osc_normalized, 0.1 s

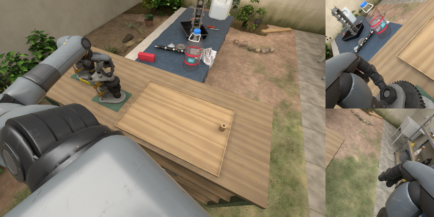R 487 -380 331, 0 0 -100, 100 0 0, 96, tips 17 -13 122, 29 106 123, 6 107 125, -18 107 121. L 350 691 209, 0 0 -100, -100 -4 0, 6, tips 14 -30 123, 25 -61 124, 6 -44 68, -13 -40 60. Base. Head 43 54. Camera 104 51 720, 43 40 -81, 68 -73 0

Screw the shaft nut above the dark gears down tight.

[0.000, 0.000, 0.000, 0.000, 0.000, 0.000, -1.00, 0.000, 0.000, 0.000, 0.000, 0.000, 0.000, 0.000, 0.000, 0.000, 0.000, 0.000, 0.000, 0.008, -0.008, 0.002, -0.006, -0.003, -0.314, 1.00, 0.000, 0.000, 0.000, 0.000, 0.000, 0.000, 0.000, 0.000, -0.010, 0.000, 0.000, 0.000, 0.000, 0.000, 0.000, 0.000, 0.000]
